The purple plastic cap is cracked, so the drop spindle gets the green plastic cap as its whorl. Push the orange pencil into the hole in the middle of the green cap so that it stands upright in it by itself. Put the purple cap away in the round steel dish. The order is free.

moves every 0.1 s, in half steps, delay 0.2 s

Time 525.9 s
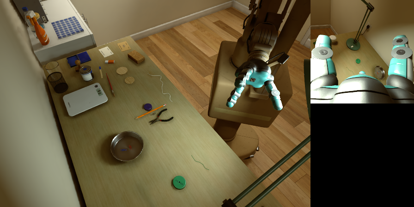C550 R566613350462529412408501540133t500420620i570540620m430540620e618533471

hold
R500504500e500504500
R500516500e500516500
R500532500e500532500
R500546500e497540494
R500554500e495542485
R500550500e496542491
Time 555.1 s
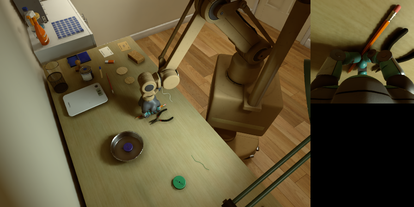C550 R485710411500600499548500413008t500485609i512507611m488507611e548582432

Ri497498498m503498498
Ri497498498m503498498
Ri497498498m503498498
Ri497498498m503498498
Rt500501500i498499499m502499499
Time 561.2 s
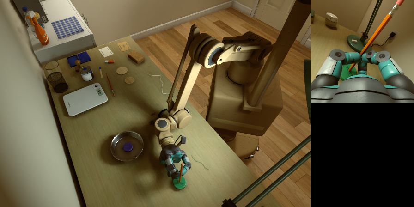C550 R515689320526500404404501474004t500485608i509505610m490506610e543610403

R500504500
R500508500
R500508500
R500506500
R500504500
hold
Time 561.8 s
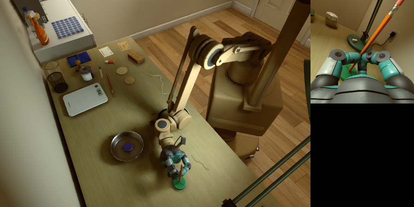C550 R515691320526500404404501474004t500485608i509505610m490506610e542611403

hold
Rt500499501i499499498m501499498
Rt500489504i509505502m491505502
Rt500481506i521512505m479512505
Rt500479505i522513504m478513504
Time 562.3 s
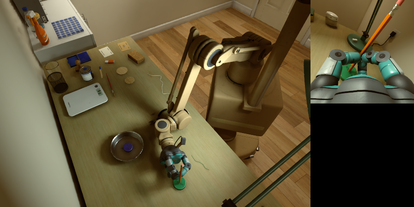C550 R515691320526500404404501474004t500485608i510506610m490506610e542611403

Rt500482503i520512503m480511503
hold
hold
Rt500498500
hold
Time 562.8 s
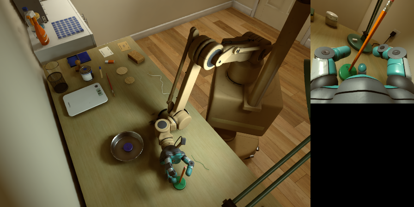C550 R515691320526500404404501474056t500461615i533519614m467519614e542611403

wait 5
R501498503
R500498504
R498496511
R496494519
R490488533
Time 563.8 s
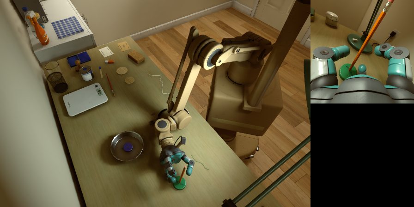C550 R515691321526500404404501474060t500460615i535520614m465520615e542611403

R486482548
R484474560
R482466568
R482464568
R484464560
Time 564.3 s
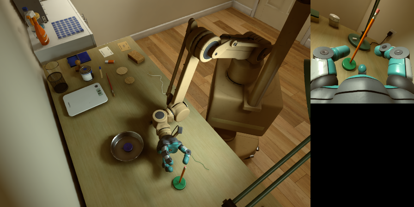C550 R512687332526500403403501474060t500460615i535520614m465520615e540607409

R488470544
R491476527
R496486514
R499494506
hold
